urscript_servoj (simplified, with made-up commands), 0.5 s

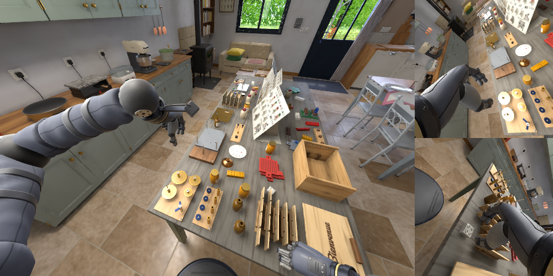R joints 54 100 -130 136 124 13 -111, 195 -291 75, 27 -9 -96, 40 92 3, 43, tips 15 18 124, 24 76 125, 6 75 125, -10 40 66, -21 39 60. L joints 83 40 -65 122 61 -97 66, 492 105 380, -1 0 -100, -99 15 1, 43, tips 15 -17 124, 23 -76 125, 7 -76 125, -10 -40 66, -22 -39 59. Torso joints 791. Base. Head 0 43. Camera 135 0 707, 73 0 -68, 0 -100 0
right: servoj([0.9512, 1.7413, -2.2681, 2.3756, 2.1573, 0.2324, -1.9442])
right: rq_move(141)
right: set_thumb([0.015, 0.018, 0.124])
right: set_index([0.024, 0.076, 0.125])
right: set_middle([0.006, 0.075, 0.125])
right: set_ring([-0.010, 0.040, 0.066])
right: set_little([-0.021, 0.039, 0.060])
left: servoj([1.4530, 0.6901, -1.1386, 2.1370, 1.0697, -1.6928, 1.1447])
left: rq_move(140)
left: set_thumb([0.015, -0.017, 0.124])
left: set_index([0.023, -0.076, 0.125])
left: set_middle([0.007, -0.076, 0.125])
left: set_ring([-0.010, -0.040, 0.066])
left: set_little([-0.022, -0.039, 0.059])
set_torso([0.791])
set_base([0.000, 0.000, 0.0000])
set_head([0.0001, 0.7507])

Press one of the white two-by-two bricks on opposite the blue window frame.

right: servoj([0.7286, 1.6527, -2.0944, 2.3507, 2.2244, 0.3381, -1.9511])
right: rq_move(140)
right: set_thumb([0.015, 0.018, 0.125])
right: set_index([0.024, 0.075, 0.125])
right: set_middle([0.006, 0.076, 0.125])
right: set_ring([-0.010, 0.040, 0.067])
right: set_little([-0.021, 0.039, 0.059])
left: servoj([1.3301, 0.4383, -1.3330, 1.9603, 0.7963, -1.5897, 1.2540])
left: set_index([0.024, -0.076, 0.125])
left: set_little([-0.021, -0.039, 0.059])
set_torso([0.793])
set_head([0.0021, 0.7506])
